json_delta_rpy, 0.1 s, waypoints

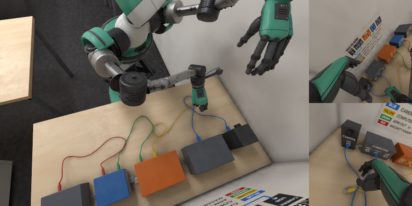R 580 31 820, 10 30 -95, 75 -65 -12, 19, tips 16 43 123, 22 83 126, 4 73 125, -9 33 68, -20 34 62. L 595 -11 1220, 4 -7 -100, -61 79 -8, 96, tips 15 12 123, 21 -106 124, 4 -106 125, -13 -107 122, -28 -104 102. Base. Camera 581 -434 1516, -25 36 -90, 75 66 6

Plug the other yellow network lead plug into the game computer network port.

{"right": {"position": {"x": -17.7, "y": -1.8, "z": -13.5}, "rotation": {"roll": -5.2, "pitch": -7.3, "yaw": 12.9}, "grip": 0.19, "thumb": {"thumb_x": 0.3, "thumb_y": 0.5, "thumb_z": 0.1}, "index": {"index_x": 0.6, "index_y": 0.8, "index_z": 0.5}, "middle": {"middle_x": -0.1, "middle_y": 0.8, "middle_z": -0.4}, "ring": {"ring_x": -0.2, "ring_y": -0.1, "ring_z": -0.5}, "little": {"little_x": 0.4, "little_y": 0.5, "little_z": -0.9}}, "left": {"position": {"x": 0.2, "y": 0.4, "z": -0.7}, "rotation": {"roll": -0.2, "pitch": -0.1, "yaw": 0.9}}, "base": {"forward": 0.2, "left": -0.2, "turn_left": 0.0}}
